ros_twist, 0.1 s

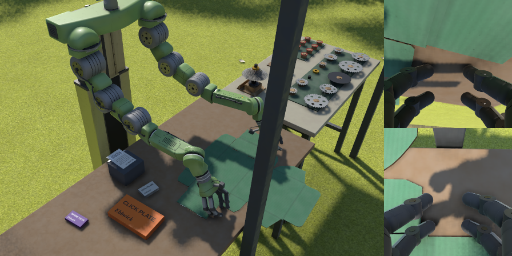R 796 -169 805, 55 4 -84, 6 -100 0, 33, tips 18 -24 147, 18 24 147, -18 24 146, -18 -24 146. L 774 323 805, 50 22 -84, -40 92 0, 33, tips 18 24 147, 18 -24 147, -18 -24 147, -18 24 147. Base. Camera 1312 -980 2002, -50 60 -63, 76 64 1

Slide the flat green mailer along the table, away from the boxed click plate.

right_twist: {linear: {x: -0.065, y: 0.029, z: 0.012}, angular: {x: 0.00, y: 0.00, z: 0.00}}
right_gripper: {position: 0.033}
right_thumb: {thumb_x: 0.000, thumb_y: 0.000, thumb_z: 0.000}
right_index: {index_x: 0.000, index_y: 0.000, index_z: 0.000}
right_middle: {middle_x: 0.000, middle_y: 0.000, middle_z: 0.000}
right_ring: {ring_x: 0.000, ring_y: 0.000, ring_z: 0.000}
left_twist: {linear: {x: -0.052, y: 0.014, z: 0.002}, angular: {x: 0.00, y: 0.00, z: 0.00}}
left_gripper: {position: 0.033}
left_thumb: {thumb_x: 0.000, thumb_y: 0.000, thumb_z: 0.000}
left_index: {index_x: 0.000, index_y: 0.000, index_z: 0.000}
left_middle: {middle_x: 0.000, middle_y: 0.000, middle_z: 0.000}
left_ring: {ring_x: 0.000, ring_y: 0.000, ring_z: 0.000}
cmd_vel: {linear: {x: 0.000, y: 0.000}, angular: {z: 0.00}}
